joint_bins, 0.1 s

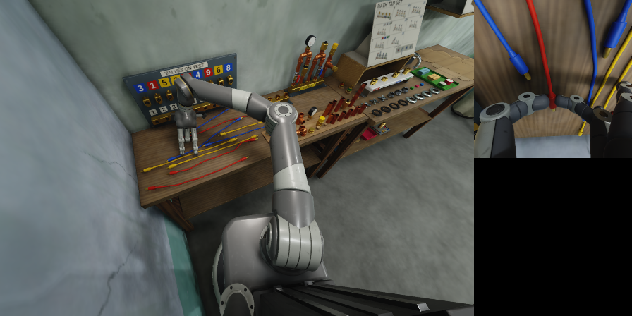R joints 14 83 91 78 -100 98 -162, 611 354 23, -14 27 -95, -96 -27 6, 7, tips 0 -18 156, 30 117 163, 0 13 160, -30 97 176. Torso joints 634. Base. Camera 11 149 691, 56 -6 -83, -11 -99 0

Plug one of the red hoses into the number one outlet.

128 128 128 128 128 128 128 0 128 126 130 128 126 129 128 132 131 128 126 128 128 128 128 128
